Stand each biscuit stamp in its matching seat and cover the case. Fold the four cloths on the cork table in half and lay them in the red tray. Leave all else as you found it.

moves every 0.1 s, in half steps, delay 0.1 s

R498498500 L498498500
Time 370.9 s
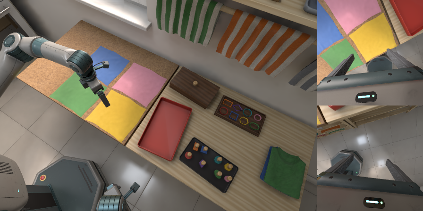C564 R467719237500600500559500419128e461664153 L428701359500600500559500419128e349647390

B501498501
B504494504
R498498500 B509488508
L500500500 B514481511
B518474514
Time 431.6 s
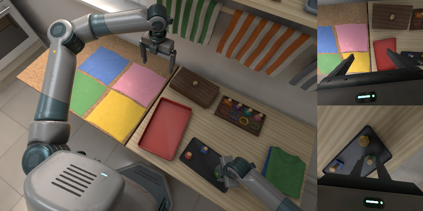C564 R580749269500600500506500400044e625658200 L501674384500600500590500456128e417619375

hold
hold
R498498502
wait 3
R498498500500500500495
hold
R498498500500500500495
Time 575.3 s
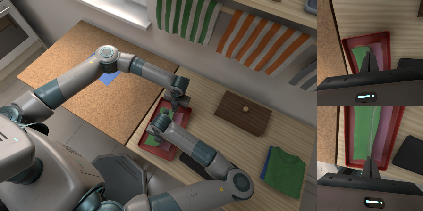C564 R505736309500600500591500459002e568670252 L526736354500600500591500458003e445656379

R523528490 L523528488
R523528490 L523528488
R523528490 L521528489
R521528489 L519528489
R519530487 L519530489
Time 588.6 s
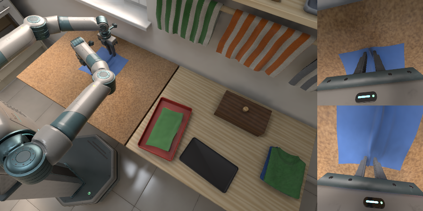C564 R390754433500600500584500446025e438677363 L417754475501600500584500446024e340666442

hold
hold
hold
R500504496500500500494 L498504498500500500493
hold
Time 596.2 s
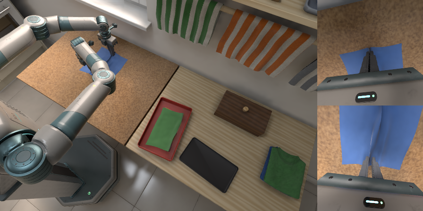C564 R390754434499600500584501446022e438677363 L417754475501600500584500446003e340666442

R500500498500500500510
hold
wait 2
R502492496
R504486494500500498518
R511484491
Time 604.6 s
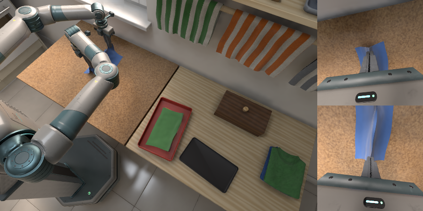C564 R392732432500600500584501446002e444665364 L417732475500600500584500446003e337655444

R500434496 L498434498
R500436496 L500434498
R500436498 L500434498
R500436498 L500436496
R500448496 L500450496
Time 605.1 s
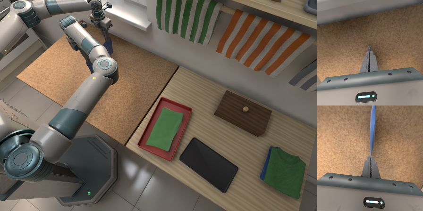C564 R392718432500600500584501446002e445657364 L417719475500600500584500446003e336648445

R500462496 L500462496
R500480496
L500490496
hold
hold
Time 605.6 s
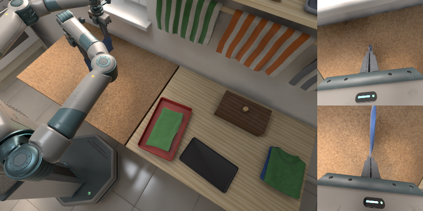C564 R392713432499600500584500446002e445652365 L417713475500600500584500446003e336644445

hold
hold
hold
hold
hold
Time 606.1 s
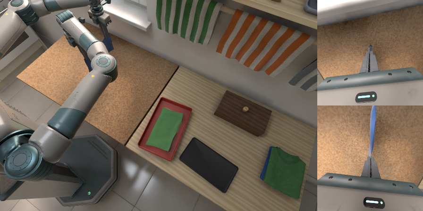C564 R392713432500600500584500446002e445652365 L417713475500600500584500446003e336644445

B501496500
B502486500
B503474500
B504464500
B506454500
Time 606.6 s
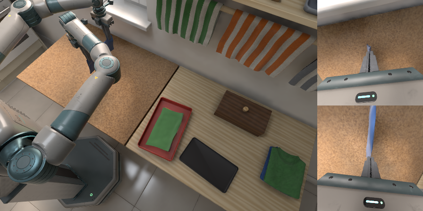C564 R398713428500600500584500446002e450652362 L423713471500600500584500446003e341644442

B507446501
B507440501
B508436501
B508433500
B508433500
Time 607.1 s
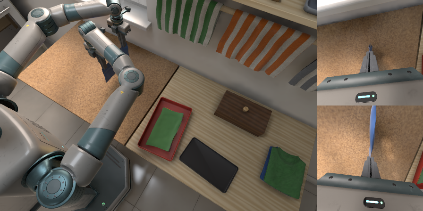C564 R425713412500600500584500446002e474652347 L449713455500600500584500446003e366644427

B508436500
B508440501
B507446501
B506454500
B504464500
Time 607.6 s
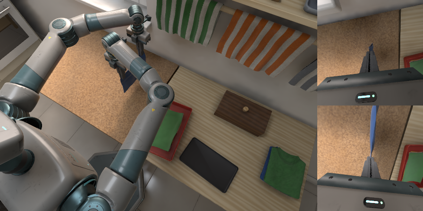C564 R452713395499600500584501446002e502652330 L477713438500600500584500446003e394644409

B503474500
B502485500
hold
hold
hold
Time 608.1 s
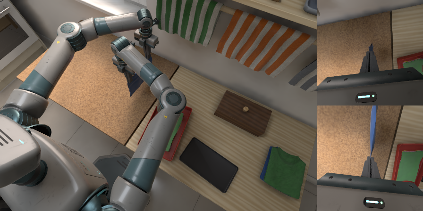C564 R461713390499600500584501446002e513652323 L485713433500600500584500446003e405644403

hold
hold
hold
hold
hold
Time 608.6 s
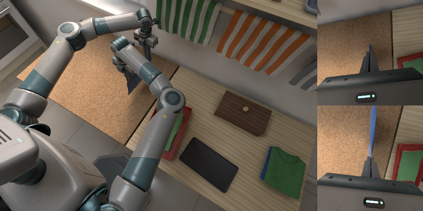C564 R461713390499600500584501446002e513652323 L485713433500600500584500446003e405644403

hold
hold
hold
hold
hold
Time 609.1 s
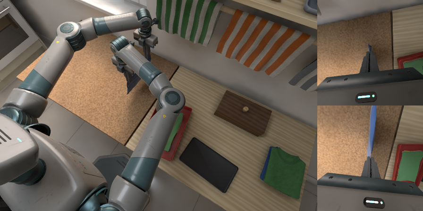C564 R460713390500600500584500446002e513652323 L485713433500600500584500446003e404644403

hold
hold
hold
hold
hold
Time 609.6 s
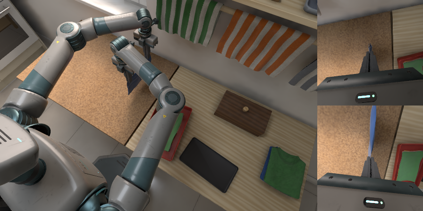C564 R460713390500600500584500446002e513652323 L485713433500600500584500446003e404644403

hold
hold
hold
hold
hold
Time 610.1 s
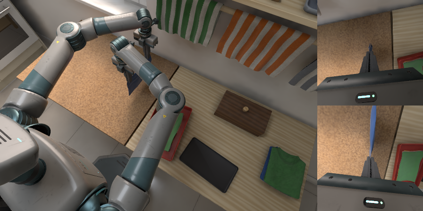C564 R460713390500600500584500446002e513652323 L485713433500600500584500446003e404644403

hold
hold
hold
hold
hold
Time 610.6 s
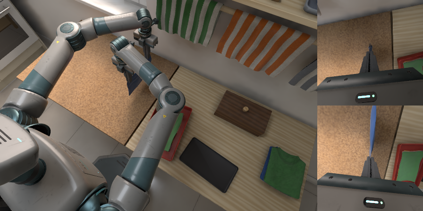C564 R460713390500600500584500446002e513652323 L485713433500600500584500446003e404644403

hold
hold
hold
hold
hold
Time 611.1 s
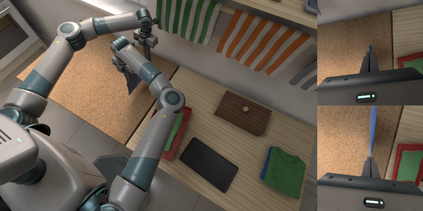C564 R460713390500600500584500446002e513652323 L485713433500600500584500446003e404644403

hold
hold
R503498486500494500500 L501496486500494500500
R506498472500488500500 L504496472500488500500
R511496453500488500500 L507494454500488500500
R513494437500490500500 L510494439500492500500
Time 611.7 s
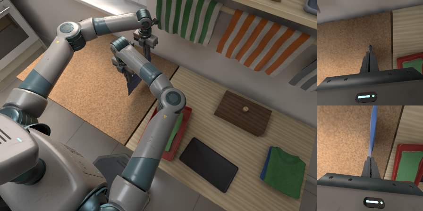C564 R461713389500600500586500449002e514653322 L485713432500600500586500449003e404644403

R515494429 L511492431
R515494425 L511492427500496500500
R515494425498498500500 L509494426
R516494423 L509494424
R516494423498496500500 L511494425498498500500
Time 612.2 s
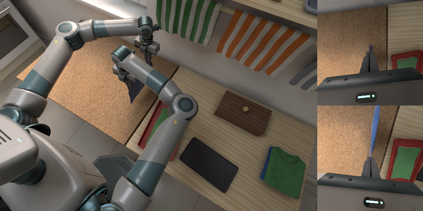C564 R464712375500600501588501452002e525653316 L487712418500600501588500453003e403644403

R516494423 L511494427498498500500e510496497
R516494423 L511494427498496500500e518492495
R515496425498498500500 L511494427
R515496425498496500500 L511494427
R513494425 L511494427500498500500
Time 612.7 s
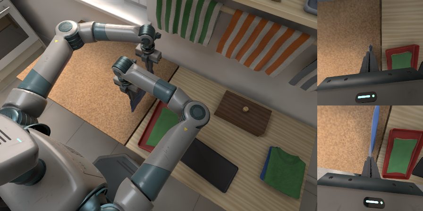C564 R467711359500600501589500454002e535654309 L489711403500600500589500455003e404643403

R513494425 L511494427
R516494423498498500500 L511494427500496500500
R516494423 L511494427
R515494425500496500500 L511494427
R515494425 L509494426500498500500
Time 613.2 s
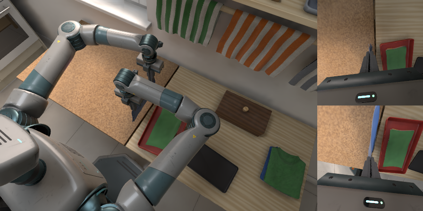C564 R470710344500600500590500456002e543654302 L492710388500600500590500456003e408642402

R515496425498496500500 L511494427
R517496425 L513494427498498500500
R521496427498498500500 L517494429498496500500
R531496432 L527496434e550496479
R540498439 L538498441e554492476
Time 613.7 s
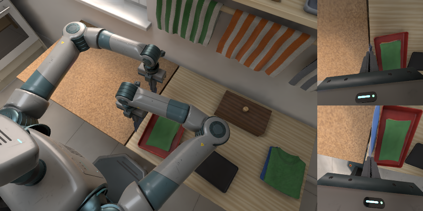C564 R474709328500600501591500458002e550655295 L495709373500600500591500458003e414642399

R552500450498498500500 L550500449e562496470
R557504458 L557504458
R556516468 L556516468
R548528475 L548528475
R531534482 L531534484
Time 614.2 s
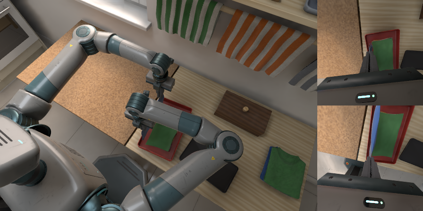C564 R485710318500600500591500459002e560656282 L505710363500600500591500459003e426641394

R515528491 L515530491
R504516496
hold
hold
hold
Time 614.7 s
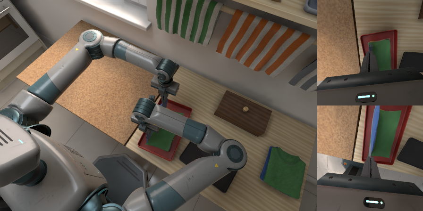C564 R489716316500600500591500459002e563660276 L510716361500600500591500459003e430645392

R498500500
hold
L496500500
hold
hold
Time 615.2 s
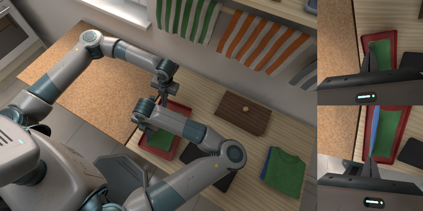C564 R489716316500600500591500459002e563660276 L510716361500600500591500458003e430645392

hold
L498498500
hold
hold
hold
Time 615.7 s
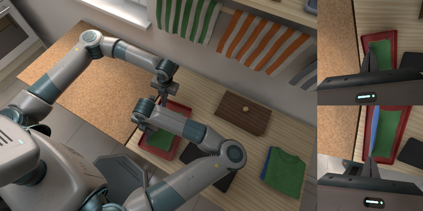C564 R489716316500600500591500459002e563660276 L509716361500600500591500458003e430645392

hold
hold
hold
hold
R496504498 L496504500
R496512498502500500500 L496510498502498500500
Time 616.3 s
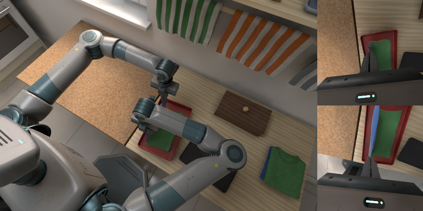C564 R489716316500600500591500459002e562660276 L509716361500600500591500458003e430645392

R496522498 L498522498
R500528496 L502528494500500502500
R509528491 L511530491
R517526487 L519526487500502500500
R525524486 L525524486
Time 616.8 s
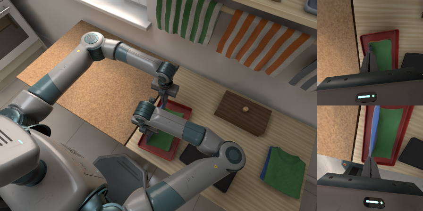C564 R490720315500600500591500458002e563664275 L510721360499600500591501459003e431648391

R527522484 L527522486
R527522484500500498500 L527522486
R527522484 L527522486
R527522486 L527522486
R527522486 L527522486
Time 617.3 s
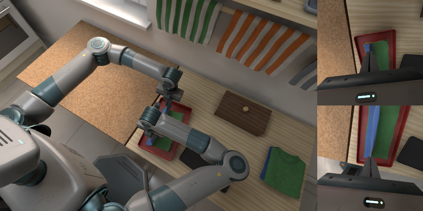C564 R495726312500600501591500458002e566667267 L516726358499600500591501458003e437651387

R527524486 L527524486
R525524488 L525524486
R525526488 L525524486
R523526488 L523524488e526512478
R525526488 L523526488
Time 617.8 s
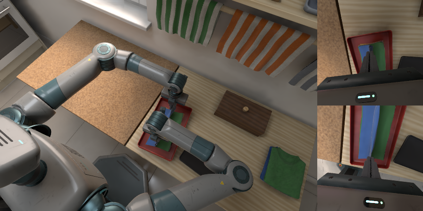C564 R502731310500600501591500458002e569670259 L522731355499600500591501458003e442655383

R523526486 L523526488
R523526488 L523528488
R523526488 L523526488
R523526490 L523526488
R523528488 L523526488
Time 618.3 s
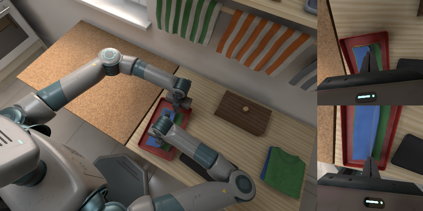C564 R507737307500600501591500458002e570672251 L528737352499600500591501458003e448658378

R523528488 L523528488
R523528488 L523528488
R521528487 L521528489
R521528489 L519528489
R517522491 L515522491
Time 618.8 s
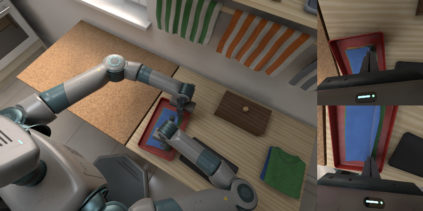C564 R512744304500600500591500458002e571675244 L533744350499600500591501458003e452662373

R510516495 L510514495
L504506496
hold
hold
L498498500
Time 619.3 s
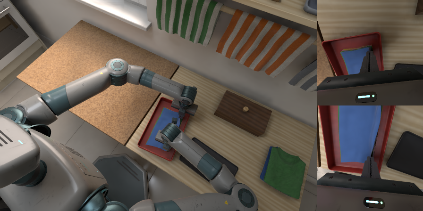C564 R515747303500600501591500458002e571676240 L536747348499600500591501458003e454665370

hold
hold
hold
hold
R496498502
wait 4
R496498500500500500522 L498498500500500500522
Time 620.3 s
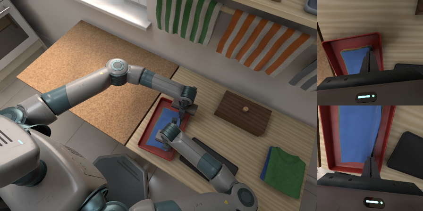C564 R515747304500600501591500458002e571676241 L536747348500600500591500458003e454665370

hold
hold
hold
hold
hold
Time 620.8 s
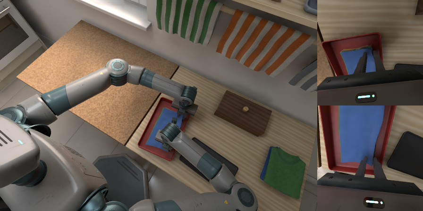C564 R515747304500600501591500458024e571676241 L536747349499600500591501458025e455665370

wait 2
R498486500 L496480498
R498472498 L498458498
R500450498 L500424498e506454502
R500436498 L498402500
R500424500 L486388501
R500422498 L470394504
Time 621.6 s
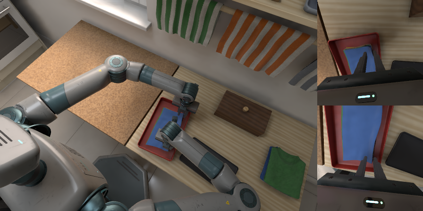C564 R515741303500600501591500458024e572672241 L536737348500600500591501458025e455658371

R504422494 L439418512500502500500
R509426489 L409446516500504500500e435466566
R522436475498504500500e512452467 L388470520500506500500e418478576
R533450464498506500500 L380480522e411484572
R544464451500508500500 L380484522498506502500e411490566
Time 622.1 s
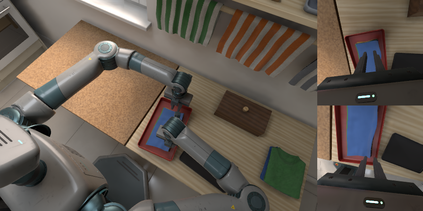C564 R517725302500600501591500458024e574663239 L523721351500600501590500457025e444649382

R548476445500508500500 L380486520498506502500
R550480443500510500500 L380486520498506502500
R550482445498510500540 L378484521500506502540
R550482445498510500540 L378484523500506502540
R550484445498508500540 L378486523500506502540
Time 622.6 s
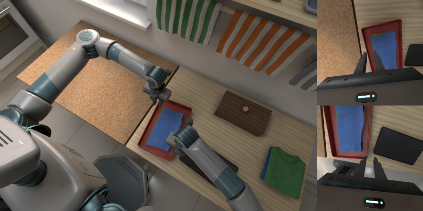C564 R528719291500600501588501452042e576658221 L498718355501600501588500453030e423646396

R552484444500508500540 L378486521498504502540
R552484444500508498540 L378486519498504502540e393490534
R552482444500508498523 L378486521498506502529
R550482445498508498500 L378486521500506502500
R550482445498510500500 L378488523500506502500
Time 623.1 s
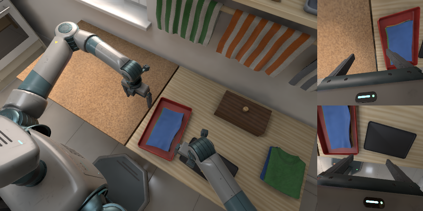C564 R539716279500600501585501447128e573654201 L473715360501600500586499449128e400644404

R550482445498510500500 L380486522500506502500
R552482444500510500500 L380486522
R552482444500508498500 L380486522500506502500
R550482443500508498500 L380486522
R548484447498508498500 L384486520498506502500e374490489
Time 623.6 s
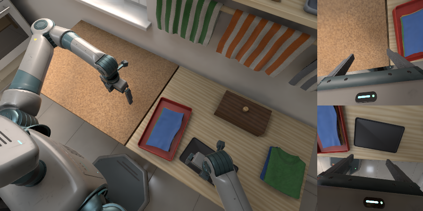C564 R551713267500600501581501441128e568652184 L448712365501600501584500446128e374643407

R539486457498508500500 L405488517e395492486
R528490468 L433492511
L462496505500502500500
R507498492
hold
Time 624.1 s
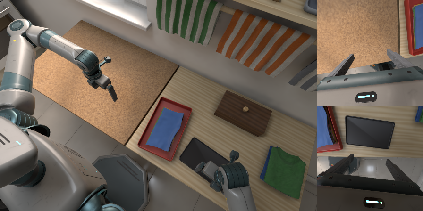C564 R559710259500600500578500438128e563650174 L430710368501600500583499444128e353642405

hold
L498498500
hold
hold
hold
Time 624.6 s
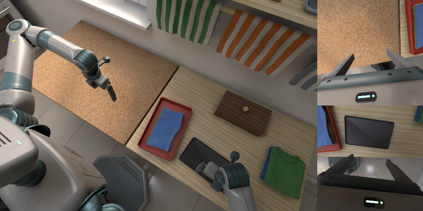C564 R559710259500600500578500438128e563650174 L429710368501600500582499443128e352642405

hold
hold
hold
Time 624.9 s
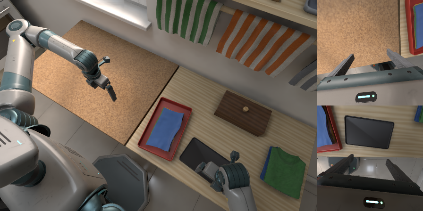C564 R559710259500600500578500438128e563650174 L429710368501600500582499443128e352642405

hold
hold
hold
hold
hold
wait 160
done
